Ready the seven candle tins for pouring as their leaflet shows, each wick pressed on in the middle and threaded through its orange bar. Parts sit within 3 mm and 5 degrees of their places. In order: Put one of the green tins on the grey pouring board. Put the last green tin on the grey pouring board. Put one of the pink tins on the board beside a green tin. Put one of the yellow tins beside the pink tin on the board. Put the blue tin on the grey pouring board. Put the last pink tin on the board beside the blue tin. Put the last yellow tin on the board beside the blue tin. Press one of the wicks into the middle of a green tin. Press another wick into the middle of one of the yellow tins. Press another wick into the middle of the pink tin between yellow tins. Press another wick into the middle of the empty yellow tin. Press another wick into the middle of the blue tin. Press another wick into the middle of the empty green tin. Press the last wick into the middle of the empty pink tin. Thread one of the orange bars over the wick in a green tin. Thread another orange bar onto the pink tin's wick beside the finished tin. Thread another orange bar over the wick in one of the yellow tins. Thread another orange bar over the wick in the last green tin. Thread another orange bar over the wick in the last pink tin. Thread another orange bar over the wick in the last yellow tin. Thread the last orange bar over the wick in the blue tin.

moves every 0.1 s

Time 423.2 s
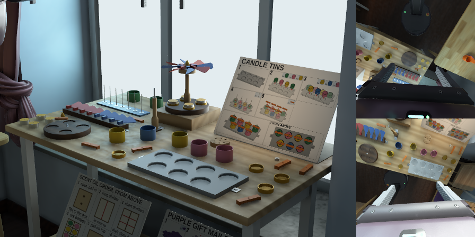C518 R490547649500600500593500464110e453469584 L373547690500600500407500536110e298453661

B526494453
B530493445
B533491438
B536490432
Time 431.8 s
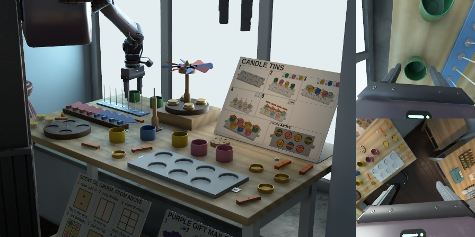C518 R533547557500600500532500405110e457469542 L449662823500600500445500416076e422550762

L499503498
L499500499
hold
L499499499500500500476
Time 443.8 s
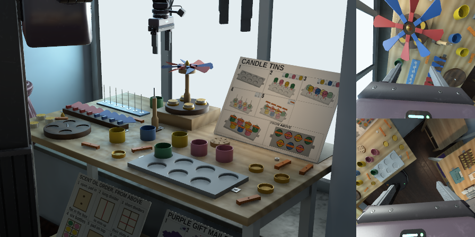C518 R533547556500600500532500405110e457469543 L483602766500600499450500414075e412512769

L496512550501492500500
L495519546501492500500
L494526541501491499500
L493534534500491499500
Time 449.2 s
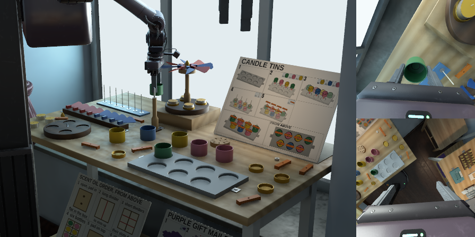C518 R533547556500600500532500405110e457469542 L475649799500600500482500402056e423534766

L501448496
L502448495
L504448493
L506448491
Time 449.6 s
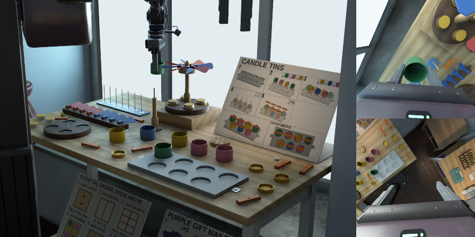C518 R532547556500600500532500405110e457469543 L477623796501600500482500402056e415523769

L507449487
L509452482500501501500
L513455477500502500500
L517464469500502500500
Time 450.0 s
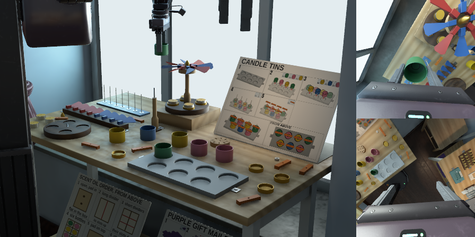C518 R532547556500600500532500405110e457469543 L482603788501600500480501402056e412516769

L520473461500503501500e516486495
L521484456500503501500e520483493
L520493453499503500500e520488493
L516498451499503500500e520493493
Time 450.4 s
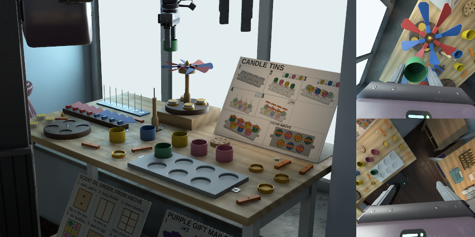C518 R533547556500600500532500405110e457469543 L492597768500600500475500403056e419511767

L513499449500503500500
L510498449500504499500e519493492
L507499448499504500500e520489490
L505500448499503500500
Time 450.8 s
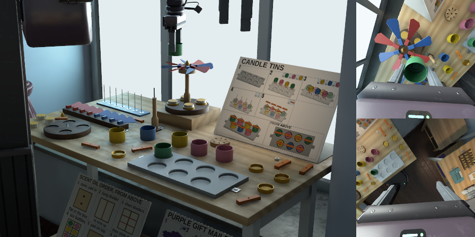C518 R532547556500600500532500405110e457469542 L496597745500600500470500405056e427507763

L503503448500503500500
L503507449500503500500
L503512450499503500500
L504518453499504500500
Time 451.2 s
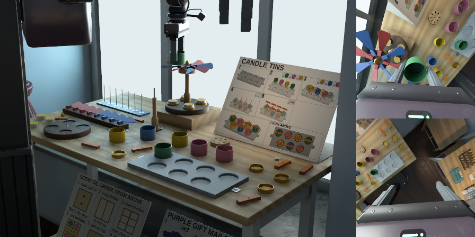C518 R533547556500600500532500405110e457469542 L499601722500600500466500406056e437508759

L506524456500504499500e531508481
L507529459500503499500e532511478
L508532461499503500500
L508534464499503500500
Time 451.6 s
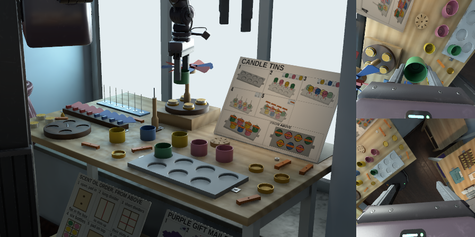C518 R533547556500600500532500405110e457469543 L503615704499600500461500408056e451513750

L508536465500503499500
L506537466500503499500e524529475
L506536467500504499500e522528472
L505534468500504499500
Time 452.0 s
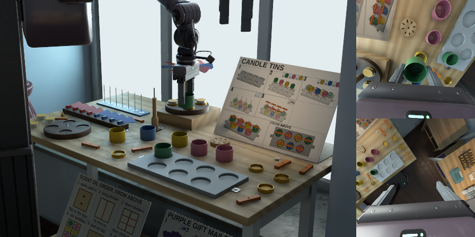C518 R533547556500600500532500405110e457469542 L507632689500600500456500410056e462524738

L504531470500503499500
L501524477
L500515486499501500500
L499506494
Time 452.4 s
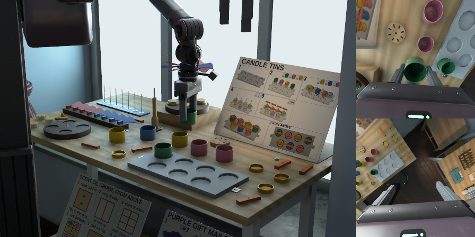C518 R533547556500600500532500405110e457469542 L508641680500600500454500411056e467532728

L499501499
hold
hold
hold
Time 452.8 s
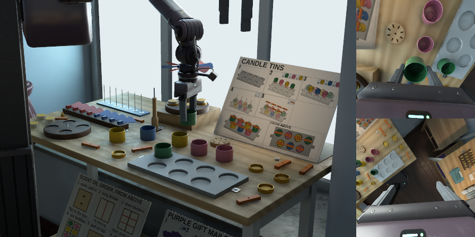C518 R533547556500600500532500405110e457469542 L508641679500600500454500411056e467532728

hold
hold
L498499502
hold
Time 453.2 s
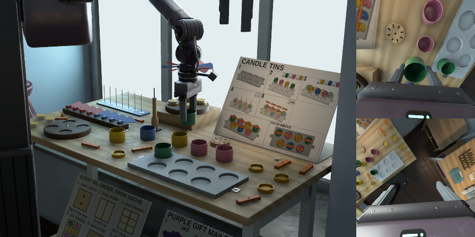C518 R533547556500600500532500405110e457469542 L508641680500600500454500411056e467532728

hold
hold
hold
B500498501
B500492503
